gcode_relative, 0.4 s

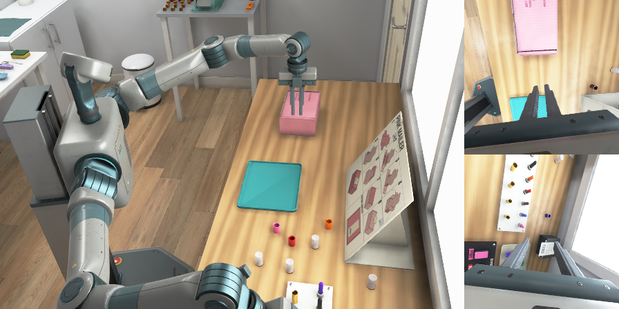R 559 -813 223, 56 -12 -82, 80 -18 57, 65. L 740 147 178, 0 0 -100, 97 -23 0, 16. Base. Camera 437 -1294 1104, 3 80 -60, 99 -9 -8

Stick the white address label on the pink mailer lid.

T1 G91 G1 X22.7 Y-43.7 Z-35.8 A-1.7 B-5.9 C-2.0 S59.8
